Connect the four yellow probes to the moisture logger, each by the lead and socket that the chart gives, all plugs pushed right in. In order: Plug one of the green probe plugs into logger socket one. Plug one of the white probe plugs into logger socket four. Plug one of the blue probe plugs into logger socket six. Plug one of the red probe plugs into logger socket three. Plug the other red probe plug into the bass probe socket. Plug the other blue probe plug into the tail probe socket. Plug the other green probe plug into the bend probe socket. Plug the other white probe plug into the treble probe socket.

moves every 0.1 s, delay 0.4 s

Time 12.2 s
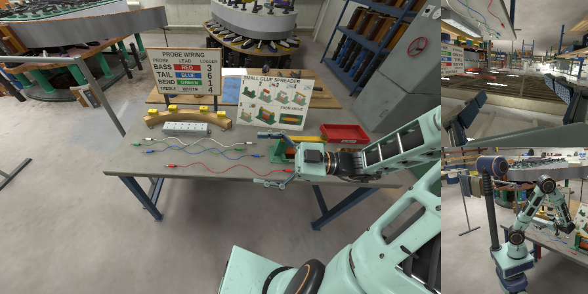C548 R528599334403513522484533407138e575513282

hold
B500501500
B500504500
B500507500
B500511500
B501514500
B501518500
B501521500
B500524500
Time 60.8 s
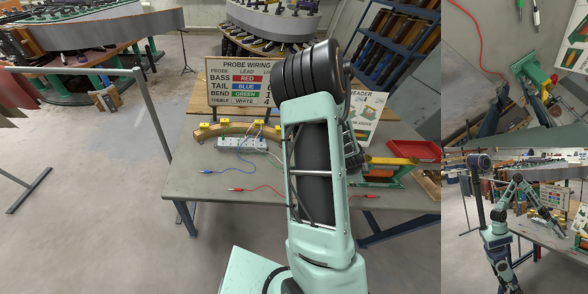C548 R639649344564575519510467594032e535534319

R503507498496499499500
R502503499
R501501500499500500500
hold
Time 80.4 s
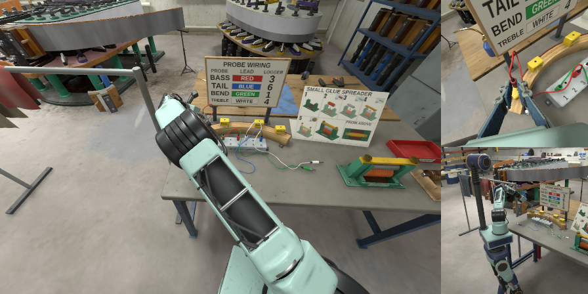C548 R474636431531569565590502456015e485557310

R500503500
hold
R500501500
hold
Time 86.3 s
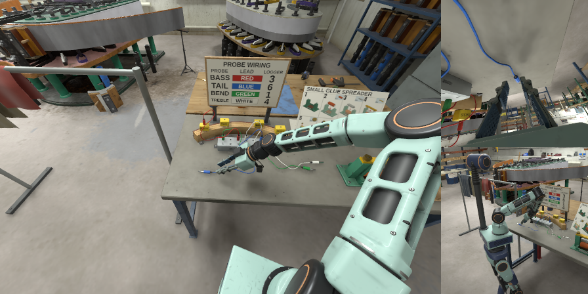C548 R501662367433573514482503402032e595552311

R500500500
hold
hold
R496502501500499500500
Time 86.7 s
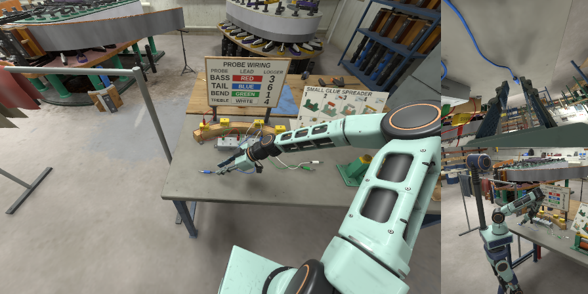C548 R501663367432572513481500402032e596554312

R491504502500498500500
R484507503500497500500
R479510504500496500500
R477511503500495499500
R479512503500495499500
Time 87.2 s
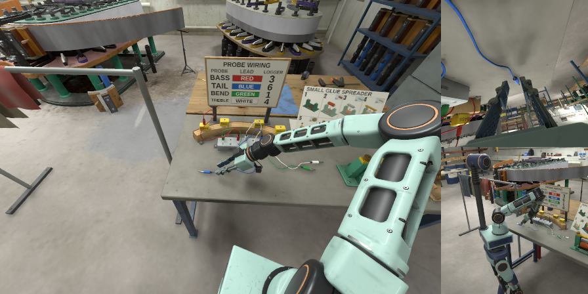C548 R500663368432572512482500402032e595554313

R484511503500497500500
R490509502
R495506501
R498503500
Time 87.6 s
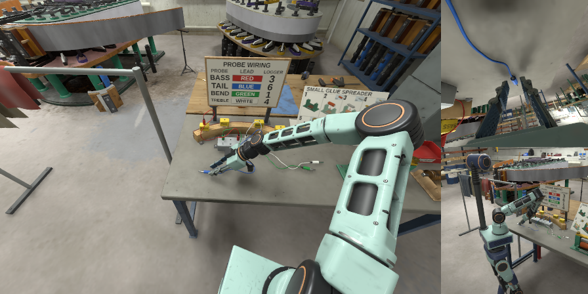C548 R491667369432573508489500401032e589558319

R500501500
hold
R500501500500500500468
hold
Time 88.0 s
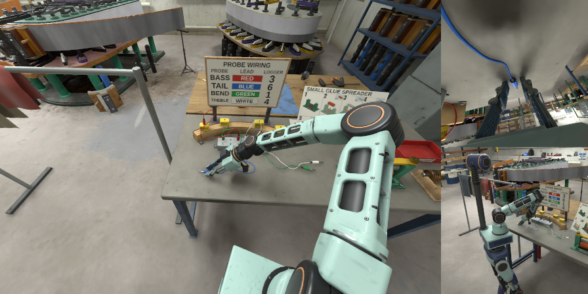C548 R487671370431572506491500400032e585562323

R500502500
hold
R500501499
hold
hold
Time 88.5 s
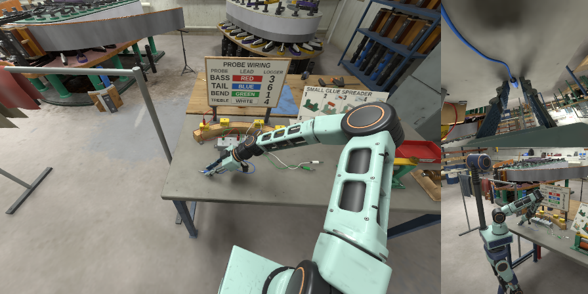C548 R487671370431572507491500400025e585562323

hold
R500498499
R500493500501499499500
R500484503505499498500
R501477505510498497500
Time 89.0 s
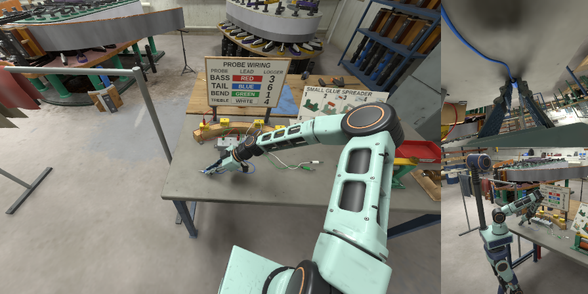C548 R487671370431572507490500400015e585562323

R502468509515497495500
R503461513520496492500
R504460516522495488500
R504460520522495486500
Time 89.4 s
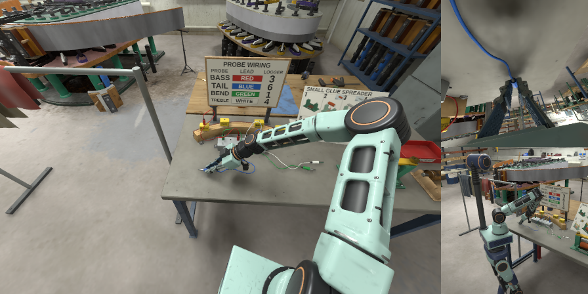C548 R487666370433573510492506401015e585558322

R505461525521494484500
R507462529520494482500
R508465532518494481500
R508465536517494479500
